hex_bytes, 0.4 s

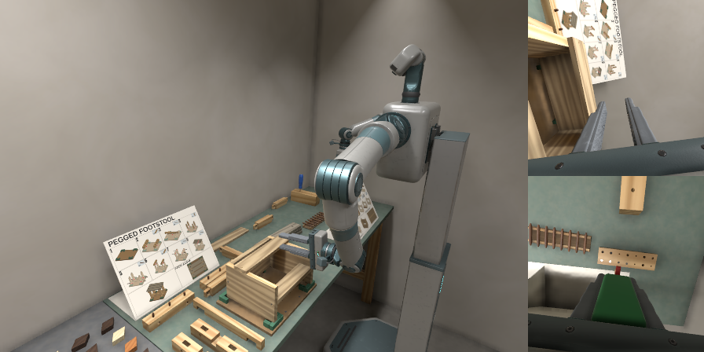R 494 567 1809, -1 100 0, 61 1 79, 42. L 76 562 976, -80 11 59, -9 -99 7, 34. Base. Camera 823, 0 31 95, 100 -1 0

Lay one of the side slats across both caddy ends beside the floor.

7BF948A2B7F67F37D0C0E7FB8037FE800800800BB0800800800
